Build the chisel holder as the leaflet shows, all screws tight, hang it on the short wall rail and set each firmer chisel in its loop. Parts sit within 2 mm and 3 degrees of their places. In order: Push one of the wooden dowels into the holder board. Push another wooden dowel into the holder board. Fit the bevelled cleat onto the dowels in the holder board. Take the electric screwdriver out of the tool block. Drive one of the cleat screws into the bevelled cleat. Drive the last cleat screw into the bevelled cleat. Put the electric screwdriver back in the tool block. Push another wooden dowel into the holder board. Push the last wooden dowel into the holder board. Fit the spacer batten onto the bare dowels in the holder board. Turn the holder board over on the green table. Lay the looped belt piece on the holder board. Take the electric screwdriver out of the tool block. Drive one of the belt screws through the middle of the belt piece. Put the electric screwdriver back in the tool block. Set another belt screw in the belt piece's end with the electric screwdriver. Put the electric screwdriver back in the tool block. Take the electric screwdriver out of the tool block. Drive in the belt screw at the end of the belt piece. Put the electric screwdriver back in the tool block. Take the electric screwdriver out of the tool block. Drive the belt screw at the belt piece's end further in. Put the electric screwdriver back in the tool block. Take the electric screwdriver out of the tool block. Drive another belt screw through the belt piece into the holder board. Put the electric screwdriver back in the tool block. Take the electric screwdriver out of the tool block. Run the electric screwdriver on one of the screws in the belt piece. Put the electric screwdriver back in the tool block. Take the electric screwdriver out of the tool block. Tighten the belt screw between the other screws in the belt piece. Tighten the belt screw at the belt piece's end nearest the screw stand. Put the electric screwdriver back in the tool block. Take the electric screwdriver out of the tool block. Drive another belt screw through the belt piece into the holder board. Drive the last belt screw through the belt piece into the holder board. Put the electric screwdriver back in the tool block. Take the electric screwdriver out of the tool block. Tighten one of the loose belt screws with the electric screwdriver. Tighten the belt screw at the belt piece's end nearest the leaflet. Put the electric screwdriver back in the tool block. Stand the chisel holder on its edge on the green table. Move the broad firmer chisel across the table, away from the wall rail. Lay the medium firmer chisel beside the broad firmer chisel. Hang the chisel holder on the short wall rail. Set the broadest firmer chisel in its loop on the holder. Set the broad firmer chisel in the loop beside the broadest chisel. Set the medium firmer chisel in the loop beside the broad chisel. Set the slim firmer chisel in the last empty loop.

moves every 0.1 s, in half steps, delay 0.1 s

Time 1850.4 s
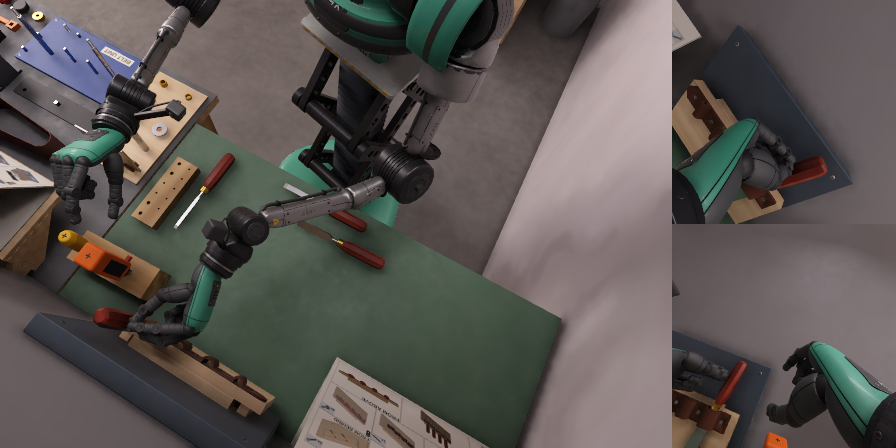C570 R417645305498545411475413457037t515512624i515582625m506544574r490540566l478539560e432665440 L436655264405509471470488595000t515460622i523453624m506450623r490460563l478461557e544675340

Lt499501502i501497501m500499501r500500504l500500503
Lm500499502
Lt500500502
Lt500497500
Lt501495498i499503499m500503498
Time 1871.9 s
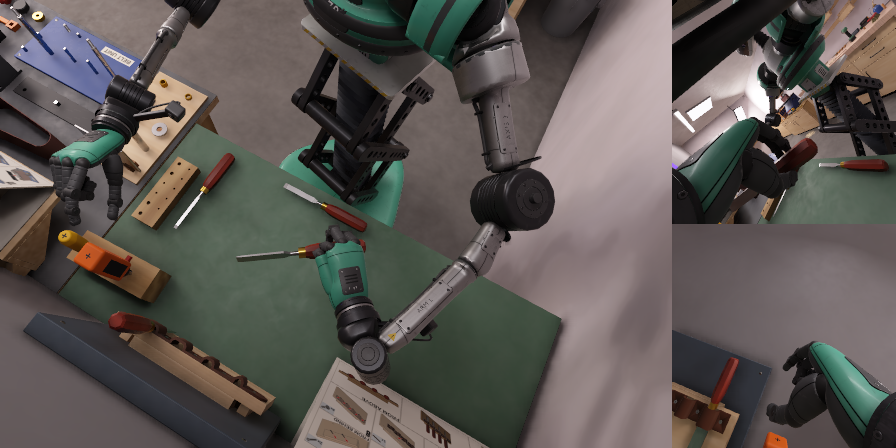C570 R417645305498545411475413457037t515512624i515582625m506544574r490540566l479539560e432665440 L511666299472579554510559420021t515475624i523440626m506439625r490458556l478458551e579640311

L472438479527472498500
L474438480527472498500
L474438480530472497500
L472438479530472497500
L472438481529472499500
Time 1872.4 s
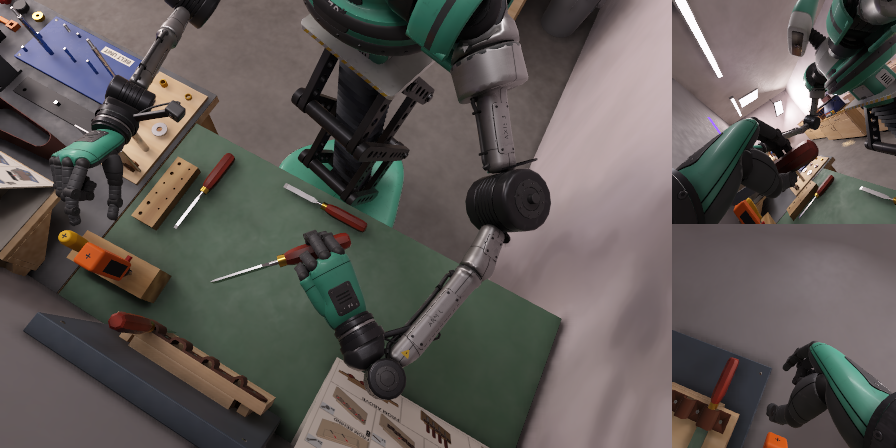C570 R417645305498545411475413457037t515512624i515582625m506544574r490540566l479539560e432665440 L503649294460565565530576443021t514476625i525441626m506439625r490457556l478458551e577639311

L471440483527474498500
L473444484528474496500
L473448482530472497500
L473454482529472499500t505472491i496515494m499510495
L473458484529472499500
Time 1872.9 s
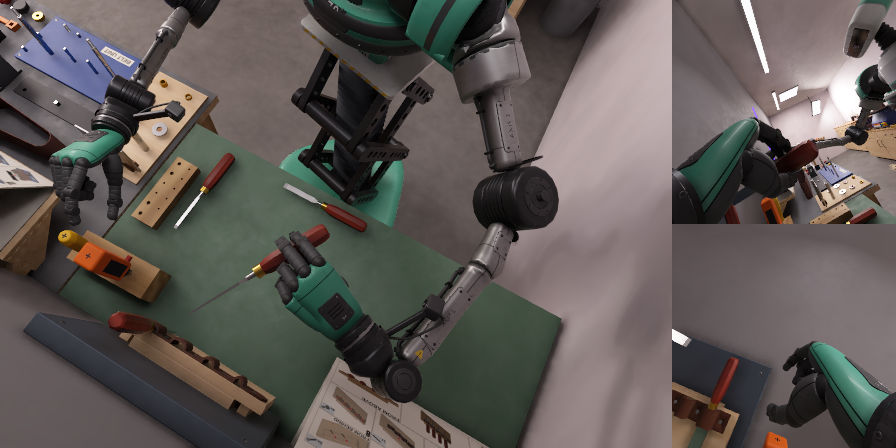C570 R417645305498545411475413457037t515512624i515582625m506544574r490540566l479539560e432665440 L495634289446549569543586473021t514476625i525441626m506439625r490457556l478458551e580638311

L473462484528472496500
L473466484528472496500
L473470484529472499500
L475476484527474498500
L486486491517484498500
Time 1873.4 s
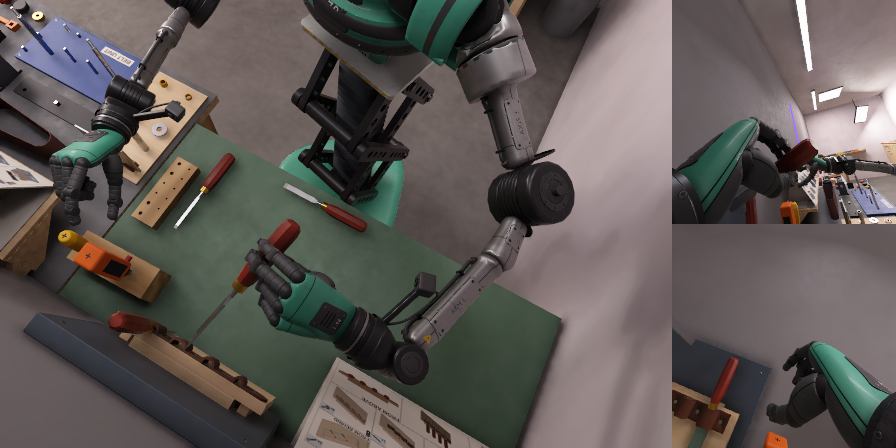C570 R417645305498545411475413457037t515512624i515582625m506544574r490540566l479539560e432665440 L487625284431533564548587507021t515476625i523440626m506440625r490457556l478458551e586638313

Lm500509497
hold
L500500500500498502500
hold
hold
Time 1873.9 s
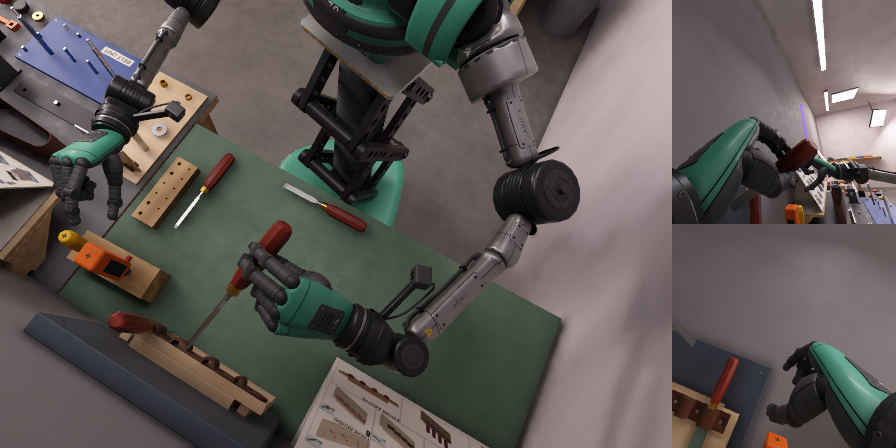C570 R417645305498545411475413457037t515512624i515582625m506544574r490540566l479539560e432665440 L485624283427530562548587514021t515476625i523440626m506440625r490457556l478458551e588638313

L489494495511490498500t503473491m500509496
L478490489523478497500
L473490485528474496500
L473494485528472496500
L473498484530472497500
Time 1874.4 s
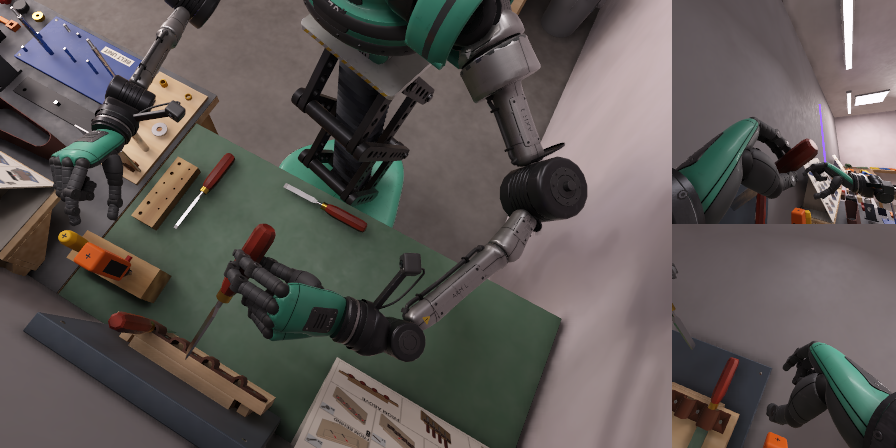C570 R417645305498545411475413457037t515512624i515582625m506544574r490540566l479539560e432665440 L481622281420523555547582534021t515476624i523440626m506440625r490457556l478458551e591638315

L475500486530472497500
L473500485530472497500
L473500485528472496500
L473500485528472496500
L473500485529472499500
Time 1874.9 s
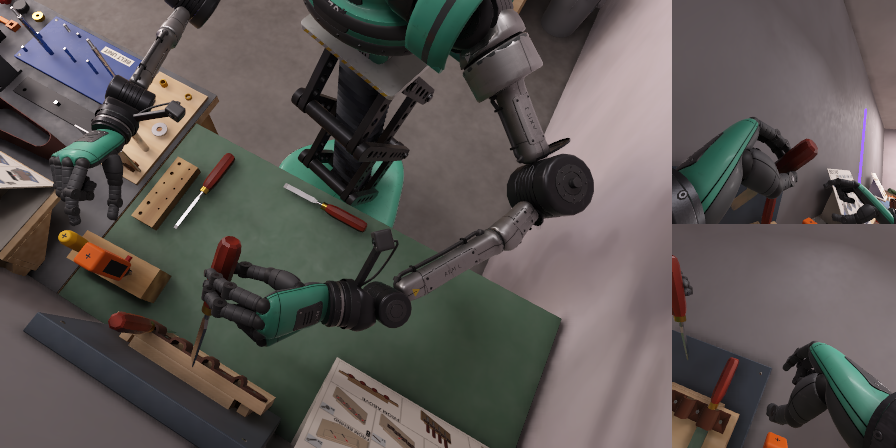C570 R417645305498545411475413457037t515512624i515582625m506544574r490540566l479539560e432665440 L473622276409514538537567564021t515476624i523440626m506440625r490457556l478458551e595639317

L470500487529472499500
L470500487528474496500
L470498487528474496500
L473498485530472497500
L470500487530472497500
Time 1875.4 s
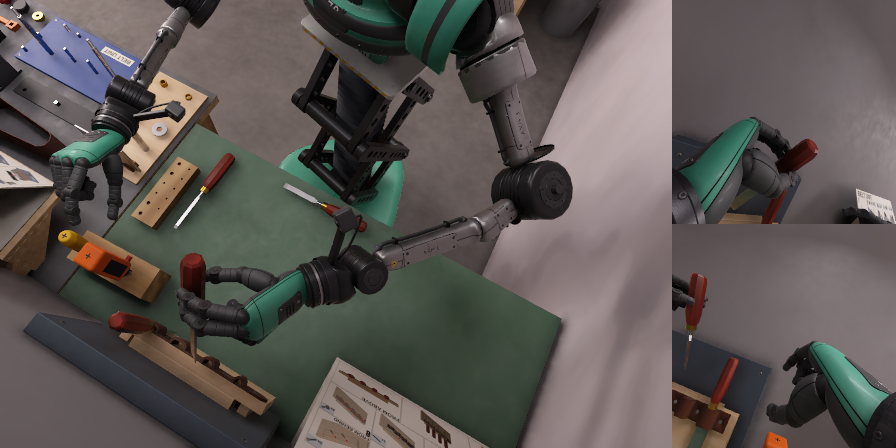C570 R417645305498545411475413457037t515512624i515582625m506544574r490540566l479539560e432665440 L465622271402509518520547586021t515476624i523440626m506440625r490457556l478458551e592646319

L470498487528472496500
L470496487527472498500
L470496487527472498500
L468498486530472497500
L468496486530472497500
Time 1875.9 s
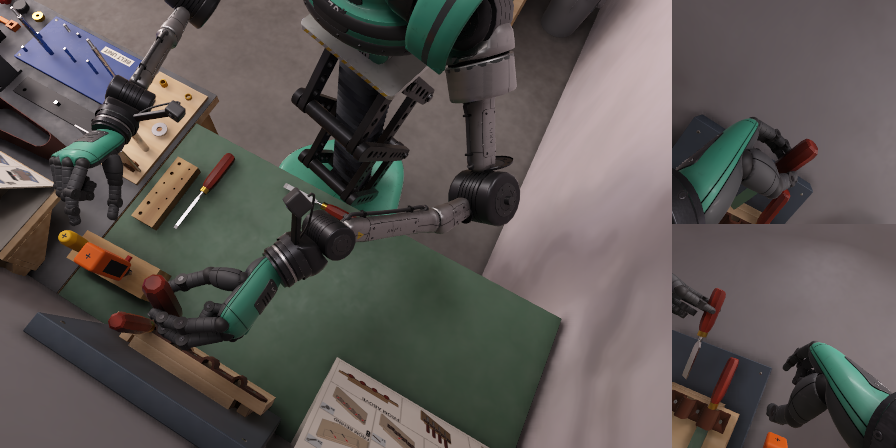C570 R417645305498545411475413457037t515512624i515582625m506544574r490540566l479539560e432665440 L457622267401510496498522597021t515476624i523440626m507439625r490457556l478458551e577659322

L468498486528472496500
L469500485528474496500
L466510470523480497500e433494499
L466520459515486497500e446490496
L478518470507492497500e467492499
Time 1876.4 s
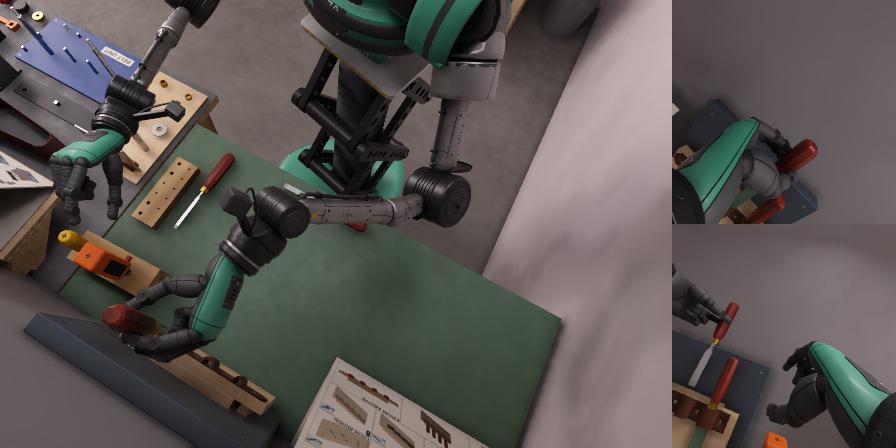C570 R417645305498545411475413457037t515512624i515582625m506544574r490540566l479539560e432665440 L449623260404516478478499597021t515476624i523440626m507439625r490457556l478458551e557662323

L493508488e488498499
Le498498500
hold
hold
hold
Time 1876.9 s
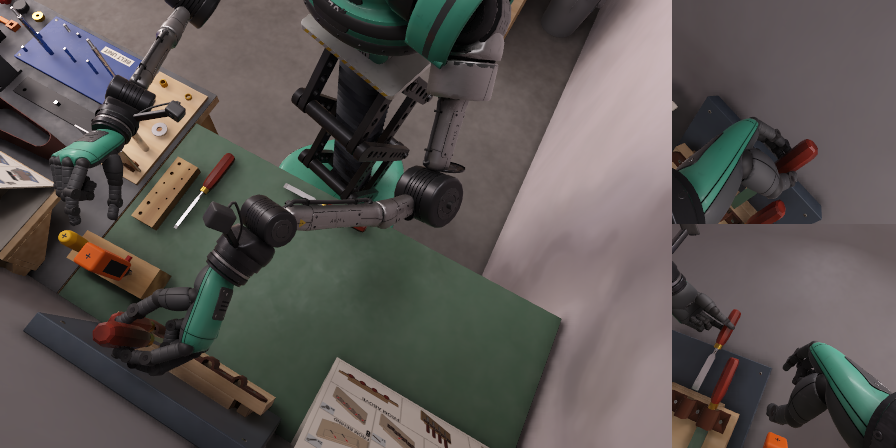C570 R417645305498545411475413457037t515512624i515582625m506544574r490540566l479539560e432665440 L447625257404518476475498597021t514476624i523440626m507439625r490457556l478458551e553661322

hold
L498516500502498500500
L498528501502496500500
L498524501i498517493
hold
hold
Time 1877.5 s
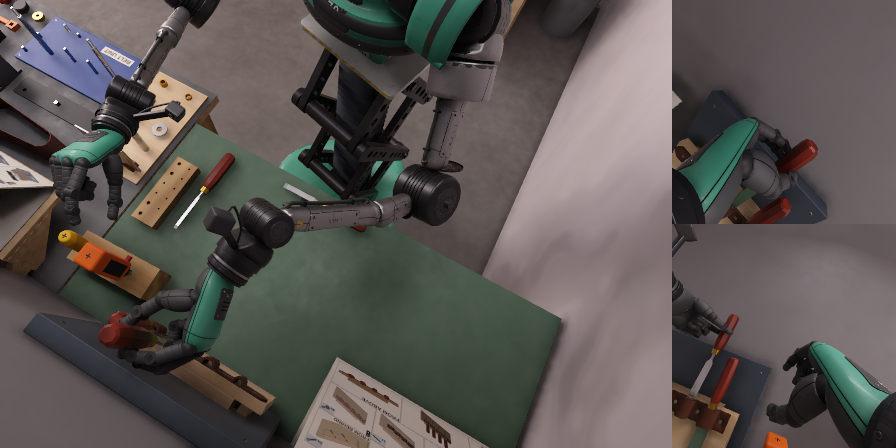C570 R417645305498545411475413457037t515512624i515582625m506544574r490540566l479539560e432665440 L447629257405518475474497596021t514476624i524440626m507439625r490457556l478458551e552663324

hold
hold
L501498504
hold
L501502502t506473492
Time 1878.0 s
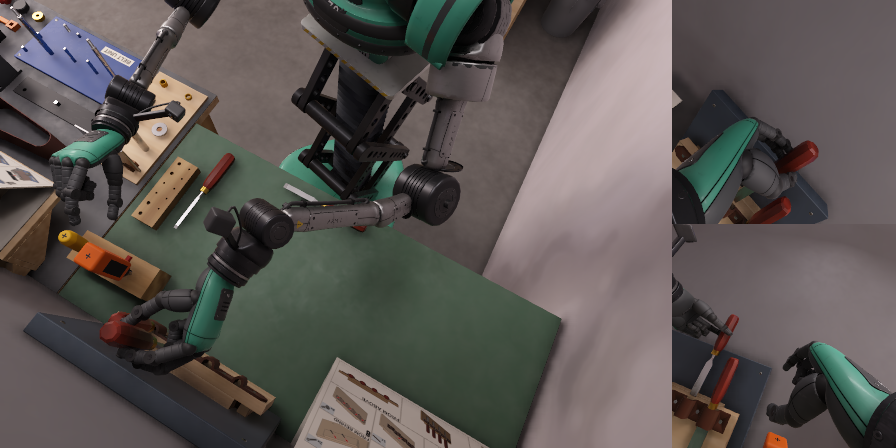C570 R417645305498545411475413457037t515512624i515582625m506544574r490540566l479539560e432665440 L447629257405518475474497596021t514476624i525441625m507439626r490457556l478458551e552663324

L502506500
L502508500
L500506502
L500506502
L500506502t502474491i496513496m499512495
